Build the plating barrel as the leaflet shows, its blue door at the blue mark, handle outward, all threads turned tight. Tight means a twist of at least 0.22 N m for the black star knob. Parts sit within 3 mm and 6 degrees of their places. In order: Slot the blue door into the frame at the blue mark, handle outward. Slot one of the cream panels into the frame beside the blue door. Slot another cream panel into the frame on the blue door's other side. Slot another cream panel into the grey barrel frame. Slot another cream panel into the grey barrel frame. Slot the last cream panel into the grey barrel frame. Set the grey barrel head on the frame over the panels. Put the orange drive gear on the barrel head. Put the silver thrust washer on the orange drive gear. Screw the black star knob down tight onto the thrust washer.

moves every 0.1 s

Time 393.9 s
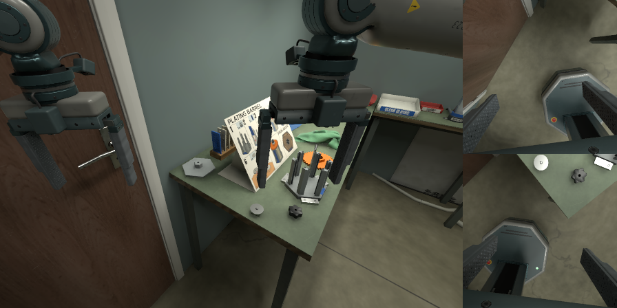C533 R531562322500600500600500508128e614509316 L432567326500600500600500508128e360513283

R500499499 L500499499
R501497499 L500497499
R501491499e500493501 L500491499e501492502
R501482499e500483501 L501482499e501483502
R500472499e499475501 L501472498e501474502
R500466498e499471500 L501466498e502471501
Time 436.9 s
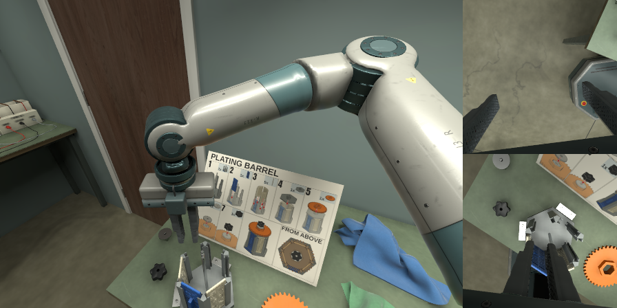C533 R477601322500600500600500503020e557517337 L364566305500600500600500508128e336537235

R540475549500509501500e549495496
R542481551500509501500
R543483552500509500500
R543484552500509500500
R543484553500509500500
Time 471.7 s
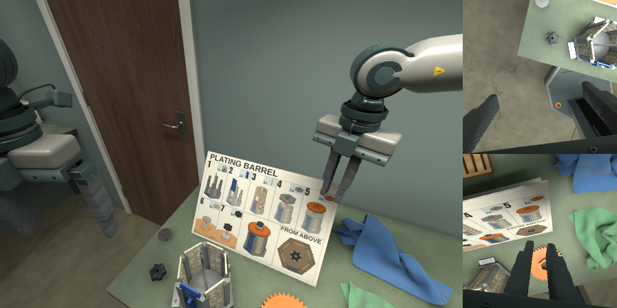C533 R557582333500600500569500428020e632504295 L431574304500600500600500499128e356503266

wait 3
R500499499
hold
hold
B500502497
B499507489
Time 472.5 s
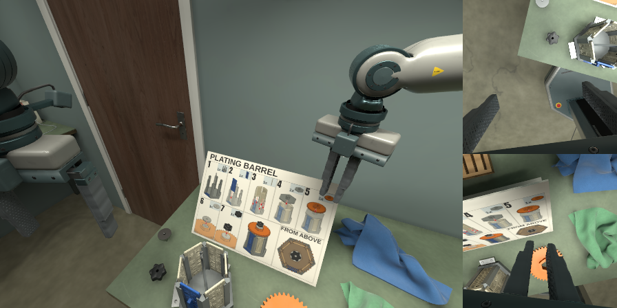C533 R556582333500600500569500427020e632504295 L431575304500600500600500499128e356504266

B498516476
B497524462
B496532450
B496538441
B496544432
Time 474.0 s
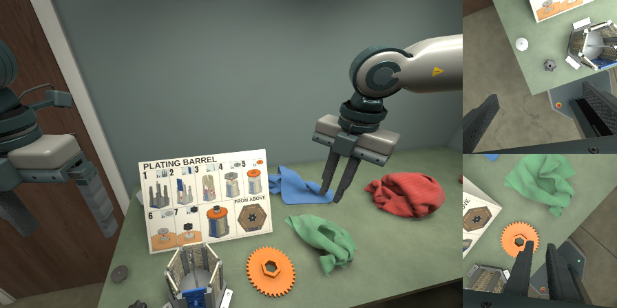C533 R557582333500600500569500427020e632504293 L431575304500600500600500499128e356504268

B499512481
hold
hold
hold
hold
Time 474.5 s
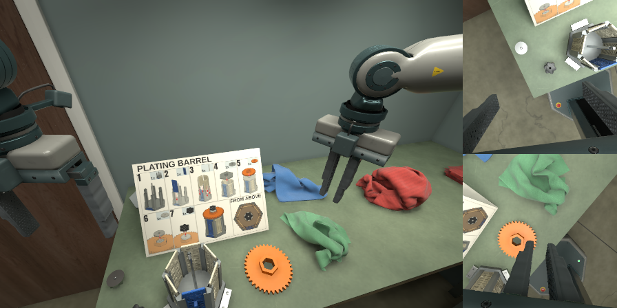C533 R557582333500600500569500427020e632504295 L431575304500600500600500499128e356504266

hold
hold
hold
hold
hold
L499496506500498500460
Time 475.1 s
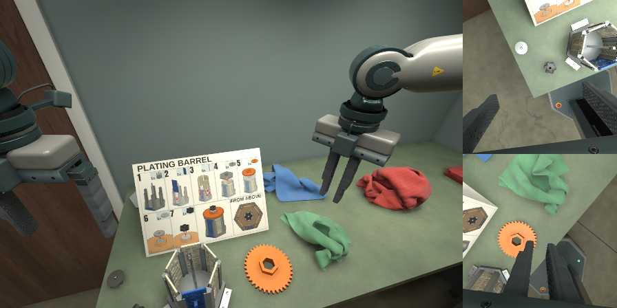C533 R557582333500600500569500427020e632504295 L431574304500600500600500499128e356504266

L496495516500496500460
L493497533500493500460
L490503548500490500466e508503520
L487507560500487500500e511503525
L486509565501486500500e513503527
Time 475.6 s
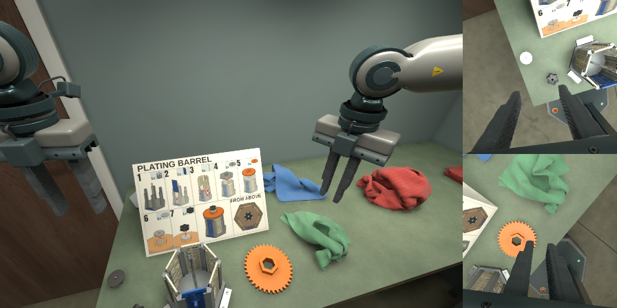C533 R557582333500600500569500427020e632504295 L429574315500600499600500508058e358504271

L485510567501485500500e515504530
L485510567501485501500e517505532
L485510567501485501500e519505533
L485510567501485501500e521506534
L486510567502485500500e522507535
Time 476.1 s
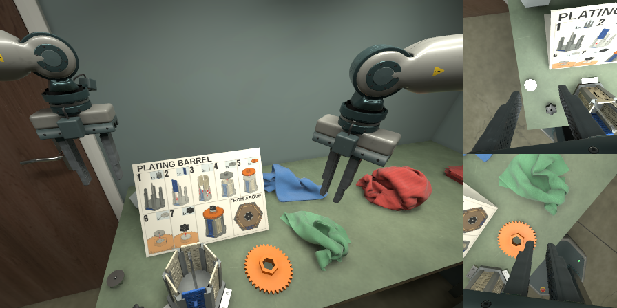C533 R557582333500600500569500427020e632504295 L423578343500600499596500528058e365506284

L486510567502486500500e524509537
L486514565502486500500e526512538
L486520564501486501500e527516539
L487529560501487501500e527521539
L488537556501488501500e526526539
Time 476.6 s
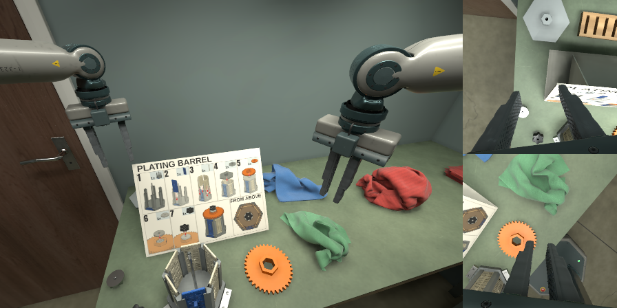C533 R557582333500600500569500427020e632504295 L416586372500600499587501549058e374511299

L489546549502489500500e523530537
L490552544502490500500
L491556540502491500500
L492557538501492500500
L492558537501492500500
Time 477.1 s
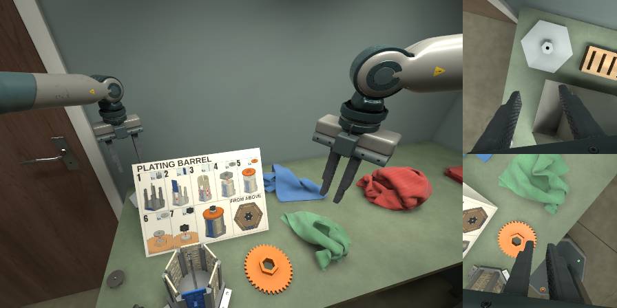C533 R557582333500600500569500427020e632504295 L412606391500600499580500560058e383525312

L493558536501492500500
L493558534501492501500
L494557529501493501500
L496550520e525539519
L498540511
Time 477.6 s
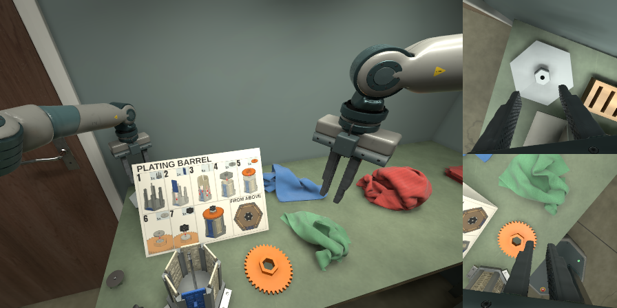C533 R557582333500600500569500427020e632504294 L409630404500600499573501568058e393543323

L499524504502499500500
hold
hold
L500500499
L500499499500500500500
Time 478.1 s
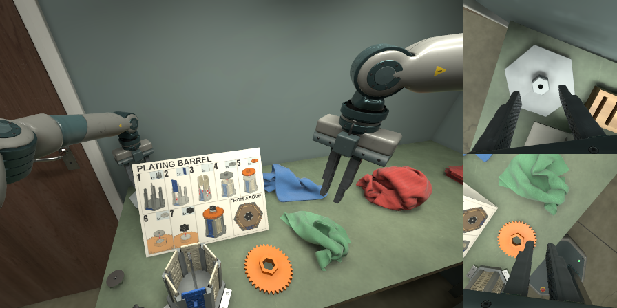C533 R557582333500600500569500427020e632504294 L409636406500600500572500569058e394546324

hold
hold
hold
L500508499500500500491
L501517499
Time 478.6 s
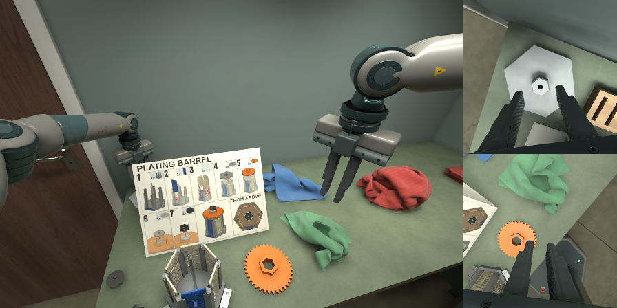C533 R557582333500600500569500427020e632504294 L409637406500600500572500569049e394547324

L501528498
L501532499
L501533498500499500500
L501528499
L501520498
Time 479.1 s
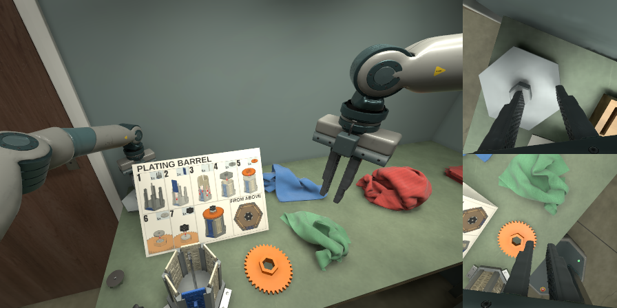C533 R556582333500600500569500427020e632504295 L409647406499600500572501570049e396554326

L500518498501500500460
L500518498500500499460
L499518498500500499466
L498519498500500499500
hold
